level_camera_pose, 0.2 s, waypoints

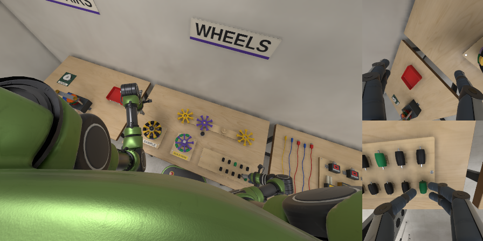R 425 987 27, -7 100 2, 94 7 -35, 23, tips 0 -21 146, 12 19 146, -12 20 147. L -264 817 490, -8 83 56, 12 56 -82, 126, tips 0 75 145, 12 -74 147, -12 -74 147. Base. Camera 1033, 0 91 40, 100 0 0
R606747257493600502594507465023t500500500i500500500m500500500 L434704372492583556512556418126t500500500i500500500m500500500 B500500500

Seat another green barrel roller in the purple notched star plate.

R606751257493600502594507468025t500499500i500501500m500501500
